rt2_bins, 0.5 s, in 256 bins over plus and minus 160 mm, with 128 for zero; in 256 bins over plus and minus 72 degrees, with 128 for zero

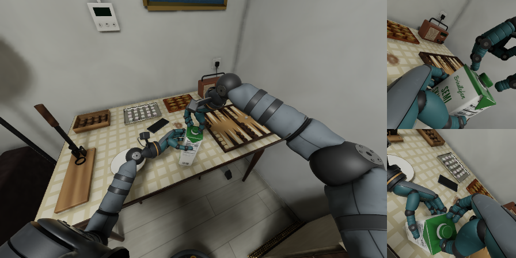R 485 163 246, -1 1 -100, 47 89 0, 39, tips 15 20 125, 24 74 126, 6 73 125, -10 40 66, -21 39 60. L 479 183 164, 35 -90 -27, -93 -35 -4, 62, tips 16 -9 124, 21 -86 125, 4 -86 125, -13 -87 122, -27 -86 109. Camera 132 32 581, 69 27 -68, 36 -93 0

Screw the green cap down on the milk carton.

0 129 129 123 128 127 175 153 128 128 128 128 128 128 128 128 128 128 128 128 128 128 128 128 128 128 128 128 128 130 127 129 129 128 128 128 128 128 128 128 128 128 128 128 128
